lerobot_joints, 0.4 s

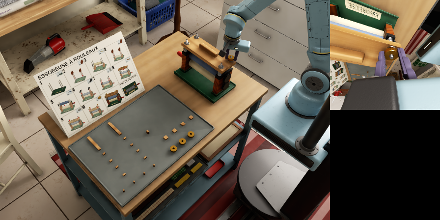R joints -9 17 12 129 -17 41 76, 410 117 208, 0 0 -100, -88 -48 0, 26. Torso joints 553. Base. Camera -170 1056 1168, 45 -43 -78, -69 -72 0
{"j1.pos": -8.6, "j2.pos": 16.6, "j3.pos": 11.7, "j4.pos": 128.6, "j5.pos": -16.6, "j6.pos": 40.9, "j7.pos": 75.7, "grip.pos": 36, "t1.pos": 553.2, "forward.pos": 0.0, "left.pos": 0.0, "turn_left.pos": 0.0}

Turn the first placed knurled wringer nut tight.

{"j1.pos": -10.1, "j2.pos": 16.4, "j3.pos": 9.9, "j4.pos": 128.7, "j5.pos": -15.7, "j6.pos": 41.0, "j7.pos": 82.5, "grip.pos": 0, "t1.pos": 553.3, "forward.pos": 0.0, "left.pos": 0.2, "turn_left.pos": 0.0}
